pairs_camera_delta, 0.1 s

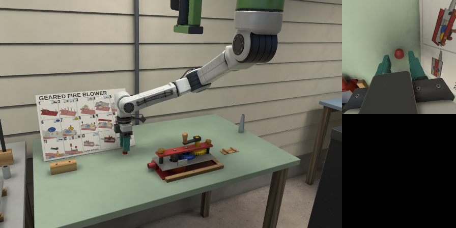R -219 152 1257, -4 94 33, -44 -32 84, 42. Base. Camera 609, 4 -94 -33

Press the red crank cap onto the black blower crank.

position x=-1 y=+14 z=+6 | base forward=+0 left=+0 turn_left=+0.0
